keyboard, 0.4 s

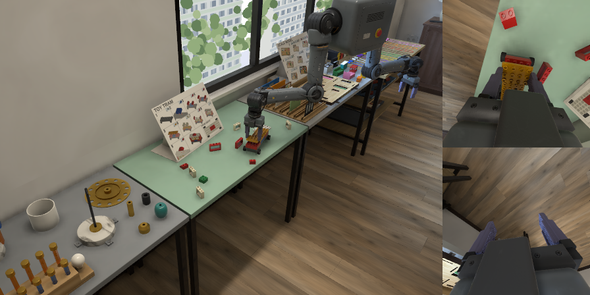R 1231 1003 2211, 0 100 0, 34 0 -94, 94. L 171 985 1622, 0 100 1, -91 0 42, 56. Base. Camera 1080, 0 54 84, 100 0 0

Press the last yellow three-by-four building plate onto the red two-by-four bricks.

L> a2 f2 w1 x10
